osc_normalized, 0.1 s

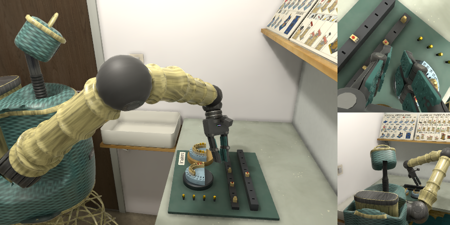R 727 -117 120, 13 -45 -88, -96 -27 0, 19. Base. Camera 555 -885 646, -2 91 -40, 100 1 -4

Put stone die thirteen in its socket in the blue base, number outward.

[0.088, 0.033, -0.056, -0.002, 0.000, -0.173, 0.66, 0.000, 0.000, 0.000]
